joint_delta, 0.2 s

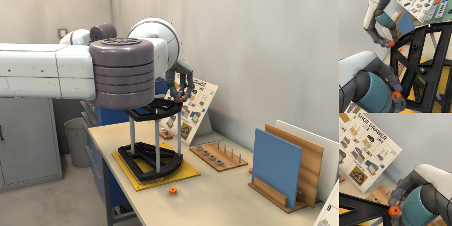R joints 113 35 -84 99 62 -71 51, 806 -19 276, -1 0 -100, 96 29 -1, 13, tips 14 41 152, 34 73 153, 9 76 154. L joints 86 53 -51 117 72 -76 15, 677 161 275, 0 1 -100, -75 66 1, 12, tips 29 -43 152, 34 -77 154, 8 -75 153. Torso joints 465. Base. Camera 330 -981 547, 40 87 -30, 91 -42 -1

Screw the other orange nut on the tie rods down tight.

R510455490498426349745487t514529489i497489496m499485493 L507486506429662501216488t494471488i497517494m500512494 B500500500
